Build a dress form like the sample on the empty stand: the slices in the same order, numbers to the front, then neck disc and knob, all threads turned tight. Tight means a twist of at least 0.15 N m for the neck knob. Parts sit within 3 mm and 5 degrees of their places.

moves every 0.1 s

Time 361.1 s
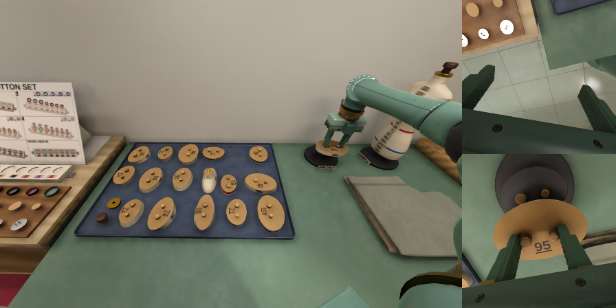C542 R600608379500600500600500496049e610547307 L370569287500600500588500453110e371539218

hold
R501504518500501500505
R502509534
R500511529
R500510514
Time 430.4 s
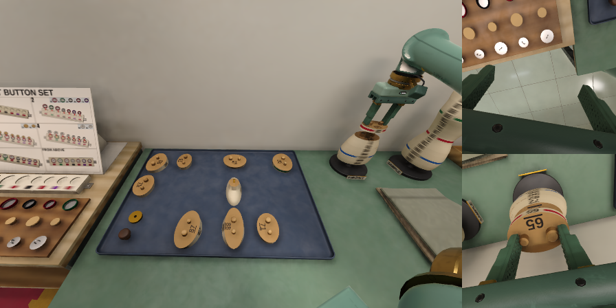C542 R624581376500600500400500503049e612534305 L370569287500600500588500453110e371539219

hold
R500501500500500500504
R500507500
R500514500500501500500
R500515500
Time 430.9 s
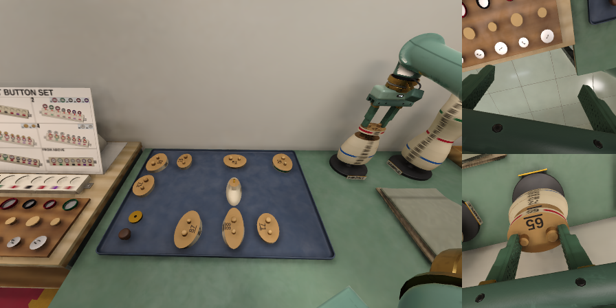C542 R624584376500600500400500504049e612535305 L370569287500600500588500453110e371539219

R500512500
R500509500
R500507499
hold
hold
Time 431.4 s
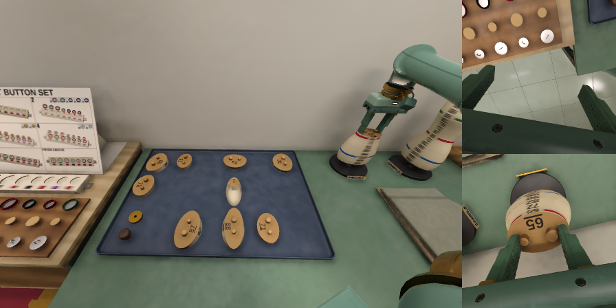C542 R624589376500600500400500504049e613537305 L370569287500600500588500453110e371539218

hold
R500500500500500500519
hold
hold
hold
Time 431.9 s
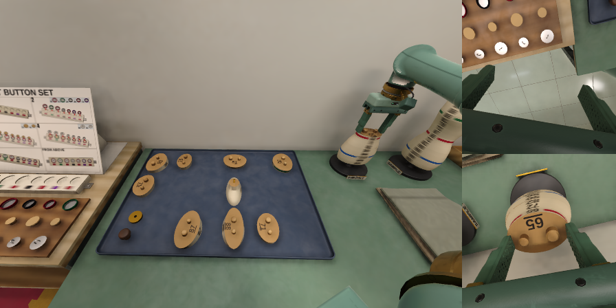C542 R624589376500600500400500504068e613537305 L370569287500600500588500453110e371539218

R500490499
R500473499
R491469498500497500500
R476481496500493500500
R462495494500489500500e506497493 Le500500501
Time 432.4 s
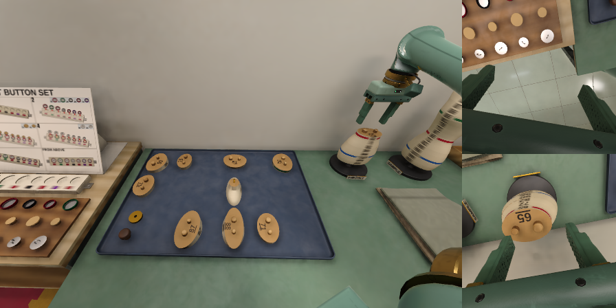C542 R619579376500600500400500499068e613534304 L370569287500600500588500453110e371539219

R452504493499486500500
R446508491499484501500
R445511491500484501500
R447517491500484501500
R450525492499484501500
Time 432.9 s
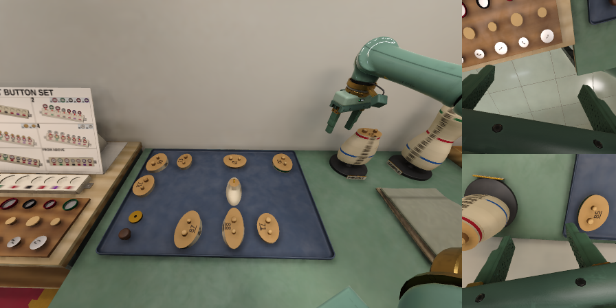C542 R589585371500600500405501469068e614535303 L370569287500600500588500453110e371539219

R453531493499484501500
R455534493500484501500e491503510
R459531493500485501500
R467524495500487501500
R478516496500490501500
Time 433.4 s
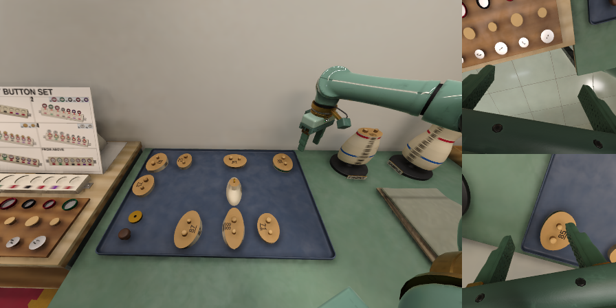C542 R570599368500600500415500447068e609536308 L371569287500600500588500453110e371539218

R491507498
R498502499
hold
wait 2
B500500501
B501502510
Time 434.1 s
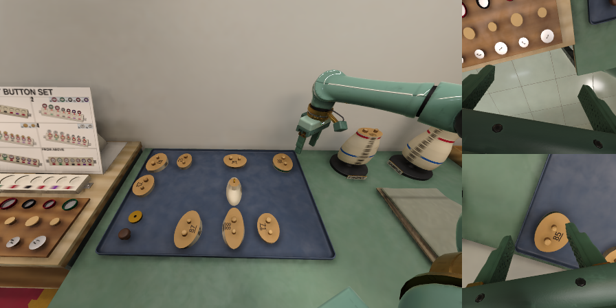C542 R568601368500600500418499443068e608537309 L370569287500600500588500453110e371539218

B504506526
B506510543
B507513555
B508514561
B508513560
